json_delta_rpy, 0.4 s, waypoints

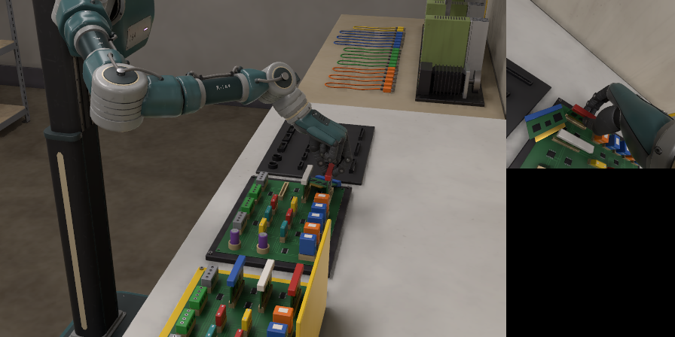R 619 -184 87, 9 1 -100, 100 2 9, 6, tips 15 36 124, 23 57 126, 7 57 125, -10 42 56, -22 41 51. Base. Camera 792 -1431 697, -24 87 -44, 96 26 0

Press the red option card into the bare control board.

{"arm": {"position": {"x": 0.0, "y": 0.0, "z": -8.0}, "rotation": {"roll": 0.0, "pitch": 0.1, "yaw": 0.0}, "grip": 0.00, "thumb": {"thumb_x": 3.0, "thumb_y": 23.3, "thumb_z": -9.2}, "index": {"index_x": -2.1, "index_y": -11.6, "index_z": -4.4}, "middle": {"middle_x": -0.9, "middle_y": -10.2, "middle_z": -4.6}, "ring": {"ring_x": 0.3, "ring_y": -0.2, "ring_z": 0.0}, "little": {"little_x": 0.8, "little_y": -0.8, "little_z": 0.8}}, "base": {"forward": -0.3, "left": -0.2, "turn_left": 0.0}}
